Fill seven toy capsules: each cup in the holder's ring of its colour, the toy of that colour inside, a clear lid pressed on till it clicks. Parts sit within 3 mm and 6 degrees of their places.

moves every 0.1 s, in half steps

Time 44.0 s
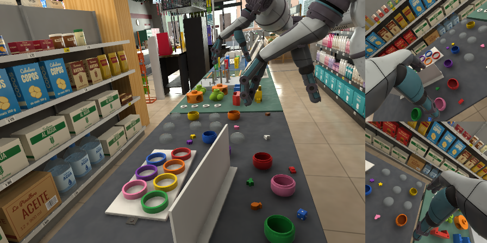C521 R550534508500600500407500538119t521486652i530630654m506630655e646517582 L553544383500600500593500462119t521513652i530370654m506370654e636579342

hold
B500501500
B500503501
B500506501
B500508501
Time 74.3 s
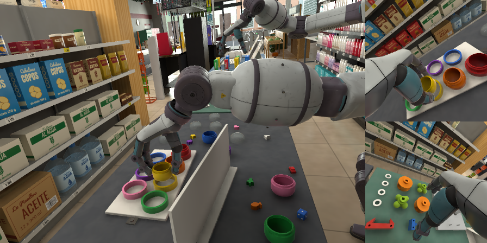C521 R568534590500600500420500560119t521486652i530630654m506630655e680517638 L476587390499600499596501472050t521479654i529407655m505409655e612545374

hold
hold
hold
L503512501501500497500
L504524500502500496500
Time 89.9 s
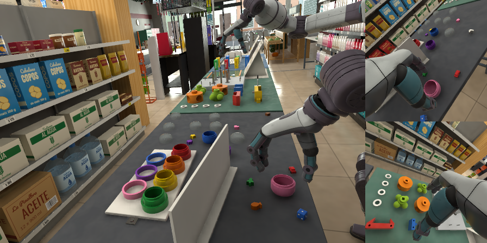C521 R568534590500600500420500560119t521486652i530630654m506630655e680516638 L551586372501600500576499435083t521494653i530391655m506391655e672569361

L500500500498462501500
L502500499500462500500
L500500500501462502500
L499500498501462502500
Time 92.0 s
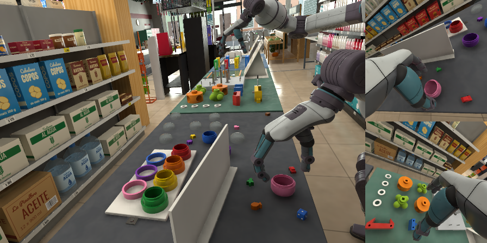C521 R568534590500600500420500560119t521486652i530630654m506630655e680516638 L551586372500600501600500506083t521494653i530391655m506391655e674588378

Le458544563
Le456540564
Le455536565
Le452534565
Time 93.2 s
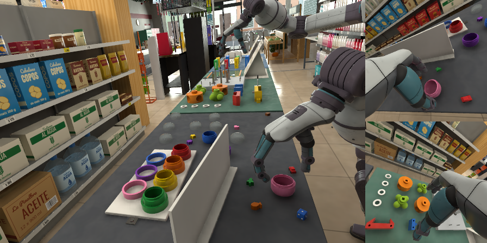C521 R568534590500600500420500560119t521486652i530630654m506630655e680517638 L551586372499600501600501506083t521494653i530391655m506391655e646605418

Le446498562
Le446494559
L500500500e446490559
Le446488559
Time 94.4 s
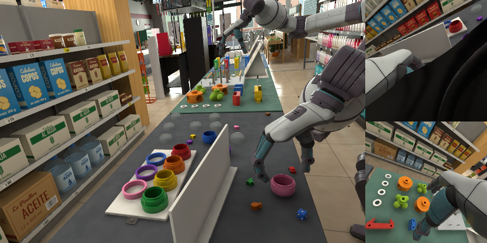C521 R568534590500600500420500560119t521486652i530630654m506630655e680517638 L551586372499600501600501506083t521494653i530391655m506391655e613593453

Le450458545
Le454460540
L500500500499500498500
Le489490509
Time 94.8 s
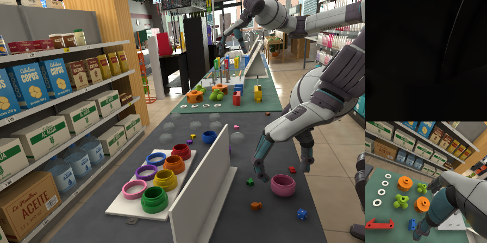C521 R568534590500600500420500560119t521486652i530630654m506630655e680517638 L551586372499600501600500506083t521494653i530391655m506391655e604586460

hold
hold
hold
hold
hold
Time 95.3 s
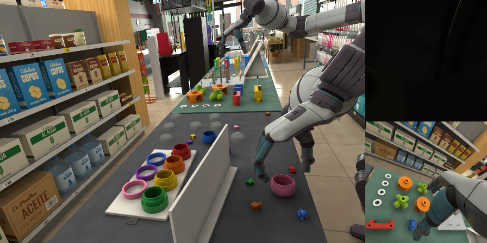C521 R568534590500600500420500560119t521486652i530630654m506630655e680517638 L551586372500600500600500506083t521494653i530391655m506391655e604586461

hold
L500496496498500501500
L499494491497498502500e507508489
L499490487496498505500e512512481
L499488482496498505500e516514477
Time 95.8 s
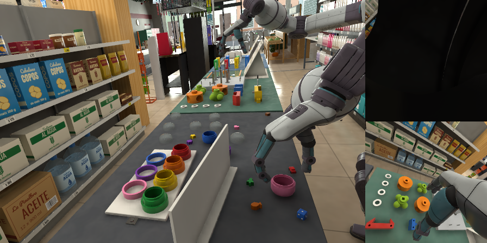C521 R568534590500600500420500560119t521486652i530630654m506630655e680517638 L551584370498600498600502507083t521494653i530391655m506391655e605587459

L497482479495498507500e516514472
L495480475493498508500e520518467
L497476474493498511500e525522463
L496470472491498512500e527520459
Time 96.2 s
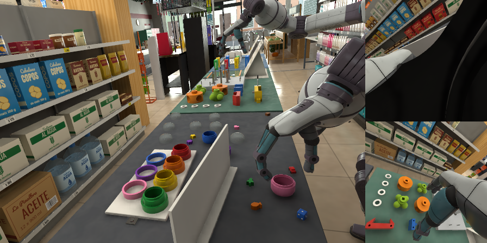C521 R568534590500600500420500560119t521486652i530630654m506630655e680517638 L550580365492599494599508508083t521494653i530391655m506391655e609590452

L496468472492498514500e531520454
L492464474492500514500e535522449
L490460475492502514500e539522443
L490456478491502517500e541520439
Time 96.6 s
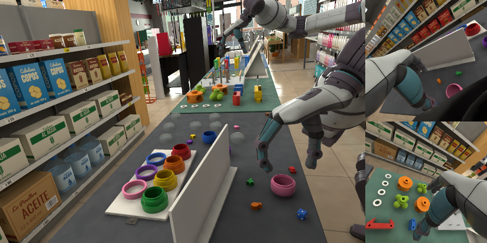C521 R568534590500600500420500560119t521486652i530630654m506630655e680517638 L548572359483598488598518507083t521494653i530391655m506391655e616595442

L488454484491504517500e546518439
L490450490492506518500e546516436
L487446498494508517500e548512431
L487448505496510516500e551510429
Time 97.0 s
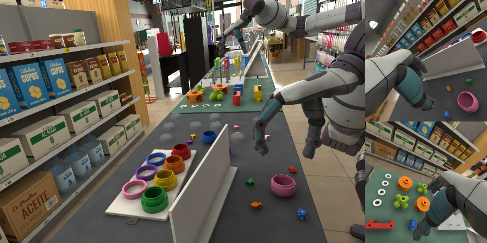C521 R568534590500600500420500560119t521486652i530630654m506630655e680517638 L545561358472595484596529501083t521494653i530391655m506391655e625598428

L488458507498508513500e554508429
L492482507e557508435
L494500506502502499500e560506435
L495510507502502496500e561502437
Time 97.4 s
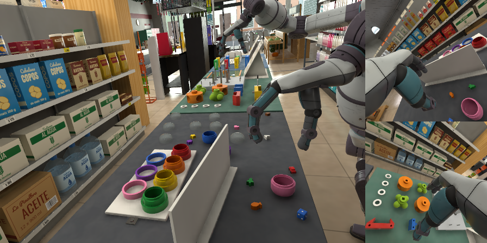C521 R568534590500600500420500560119t521486652i530630654m506630655e680517638 L543558359469594484595531499083t521494653i530391655m506391655e636599414

L496514509502502496500e562498436
L497518511504502495500e562496436
L498518513503500494500e561490437
L499520514505500493500e559486438
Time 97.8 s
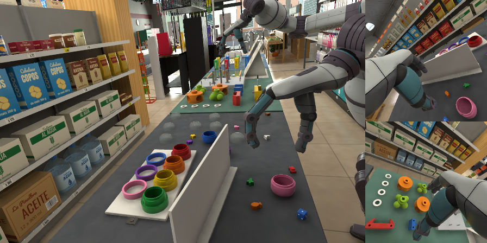C521 R568534590500600500420500560119t521486652i530630654m506630655e680517638 L542562362474595486596526499083t521494653i530391655m506391655e649598401

L501524513505500493500e558484441
L504528514507502492500e556482442
L504530514507500492500e554478446
L505530516507500492500e551476448
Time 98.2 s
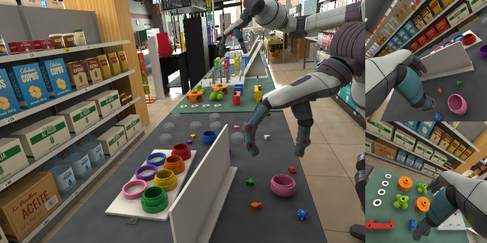C521 R568534590500600500420500560119t521486652i530630654m506630655e680517638 L543567365480597490598520500083t521494653i530391655m506391655e660594389

L506532515507500492500e547474450
L508532514507500492500e545472451
L510532513508498491500e543470454
L511532512507498489500e539470459
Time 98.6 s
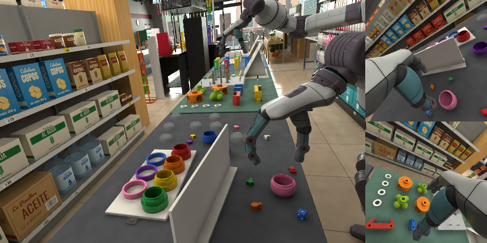C521 R568534590500600500420500560119t521486652i530630654m506630655e680517638 L545574368487599494599513501083t521494653i530391655m506391655e669588379

L510532510506498490500e535472464
L510530510505498493500e531472466
L512528509505498493500e530474469
L513526506505498493500e525476472
